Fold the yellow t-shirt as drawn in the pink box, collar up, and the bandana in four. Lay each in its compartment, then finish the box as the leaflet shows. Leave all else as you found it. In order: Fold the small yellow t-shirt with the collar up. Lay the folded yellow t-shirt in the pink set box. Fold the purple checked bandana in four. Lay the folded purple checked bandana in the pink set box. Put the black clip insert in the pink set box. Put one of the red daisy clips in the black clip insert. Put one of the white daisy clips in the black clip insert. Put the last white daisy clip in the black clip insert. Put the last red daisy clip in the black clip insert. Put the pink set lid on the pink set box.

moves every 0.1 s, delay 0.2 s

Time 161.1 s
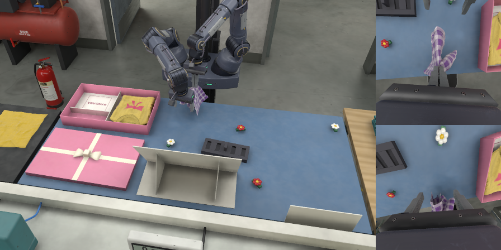C543 R503763566511596525408500539076e466701624 L518757600499599487407504535002e569661655

R482492504499513497500 L504493498501510497500
R483492503499513496500 L504493498501510497500
R484493503500513495500 L504493497501510497500
R485494503501512495500 L504493497500511496500
R487495503501512495500 L504494498500511496500
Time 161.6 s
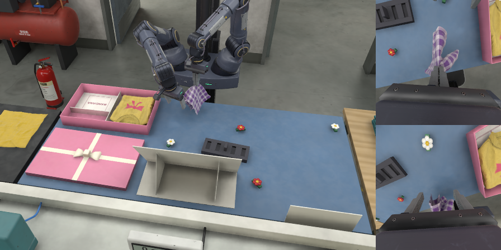C543 R494759567522596520419506558076e456696630 L519753599501599488414507551002e571661654

R489495503501512495500 L503494498501510496500
R492495503501512495500 L504494498501510496500
R495496502501512495500 L504494498501511496500
R497497502501511495500 L504494498501511497500
R498498503501511495500 L503495498501510497500
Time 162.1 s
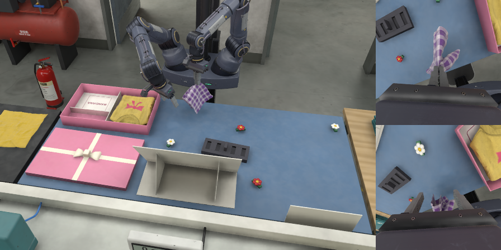C543 R488756568534593515434512575076e448693635 L521751597506599488426512566002e571661653

R499497504501511494500 L503495498502510496500
R500497505501511494500 L503495498502511495500
R500497506502511494500 L503495498501511495500
R500497507502511494500 L503495498501511496500
R500498509502510494500 L503495498502510496500
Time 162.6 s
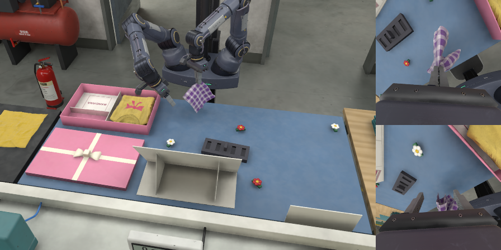C543 R486755569545589509452516586076e442691640 L522748596510599490441514579002e570662651

R501498510502510494497 L503496498502511495500
R501498511502510493500 L503496498502511494500
R501498511503510493500 L503495498502511494500
R501498512503509493500 L503495498503511495500
R502498513503509493500 L503496498503511495500
